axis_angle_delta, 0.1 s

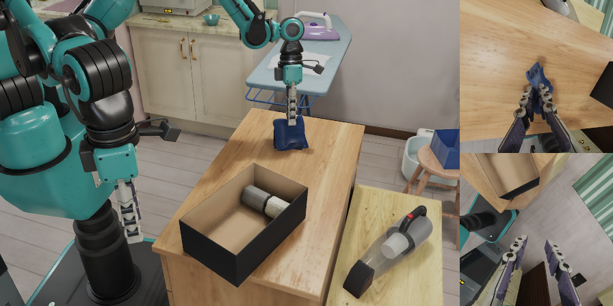R 400 -420 257, 0 0 -100, 43 -90 0, 39. L 593 234 84, 8 -29 -96, 25 -92 30, 8. Camera 670 -848 715, -20 80 -57, 98 22 -4

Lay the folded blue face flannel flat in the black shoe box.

right position: 0.0 0.0 0.0
left position: 0.4 -1.4 2.4; rotation: 0.93 0.36 0.00 1.5; gripper: 0.5
